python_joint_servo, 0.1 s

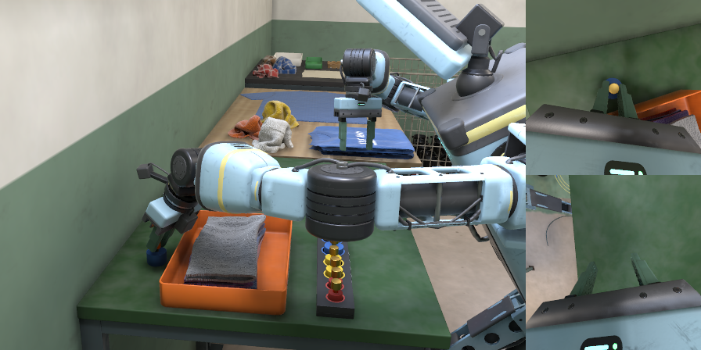R joints 115 64 -57 135 112 -104 145, 345 -246 156, -4 14 -99, 94 34 1, 61. L joints 124 28 -97 68 -95 56 18, 734 169 47, 46 -21 -87, -41 -91 0, 17. Torso joints 335. Base. Camera 395 1073 530, 13 -93 -33, -99 -15 2
right.servo_j([2.012, 1.113, -0.995, 2.356, 1.962, -1.812, 2.534])
right.gripper.move(0.061)
left.servo_j([2.156, 0.491, -1.691, 1.184, -1.666, 0.978, 0.321])
left.gripper.move(0.017)
torso.move(0.335)
base.move(0.000, 0.000, 0.000)

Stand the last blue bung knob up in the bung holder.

left.servo_j([2.163, 0.492, -1.688, 1.185, -1.662, 0.986, 0.320])
left.gripper.move(0.000)
